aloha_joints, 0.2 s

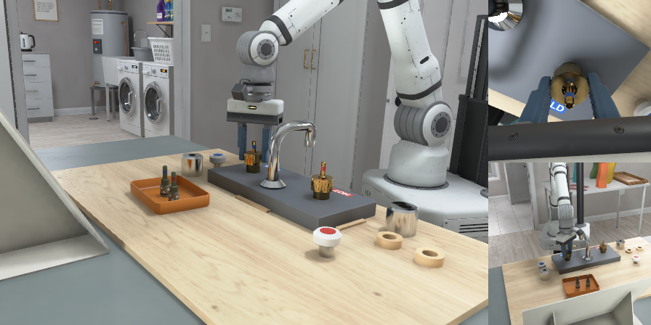R joints -14 19 108 0 53 -46, 533 114 878, 0 0 -100, 87 -50 0, 39. Torso joints 359. Camera 765 1055 1117, -21 -94 -26, -98 21 3
[-0.236, 0.339, 1.878, 0.002, 0.923, -0.811, 0.35, 0.359]

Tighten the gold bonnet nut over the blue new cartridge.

[-0.234, 0.346, 1.869, 0.006, 0.933, -0.326, 0.00, 0.359]
